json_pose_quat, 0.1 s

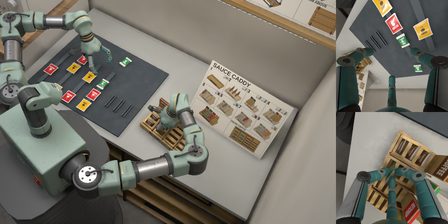R 509 -116 102, -7 23 -97, 100 8 -5, 15, tips 0 -16 147, 13 8 146, -13 8 146. L 471 292 182, 5 -32 -94, -17 93 -33, 90, tips 0 53 147, 46 -27 147, -46 -26 147. Base. Camera -181 -671 1575, 43 34 -84, 71 -70 9
{"right": {"position": [0.509, -0.116, 0.102], "rotation": [0.103, -0.674, -0.729, -0.060], "gripper": 0.015, "thumb": [0.000, -0.016, 0.147], "index": [0.013, 0.008, 0.146], "middle": [-0.013, 0.008, 0.146]}, "left": {"position": [0.471, 0.292, 0.182], "rotation": [0.010, -0.088, 0.982, -0.166], "gripper": 0.090, "thumb": [0.000, 0.053, 0.147], "index": [0.046, -0.027, 0.147], "middle": [-0.046, -0.026, 0.147]}, "base": [0.000, 0.000, 0.000]}

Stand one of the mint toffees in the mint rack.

{"right": {"position": [0.509, -0.115, 0.102], "rotation": [0.104, -0.673, -0.730, -0.055], "gripper": 0.000, "thumb": [0.000, -0.009, 0.144], "index": [0.010, 0.003, 0.144], "middle": [-0.011, 0.004, 0.144]}, "left": {"position": [0.472, 0.292, 0.182]}}
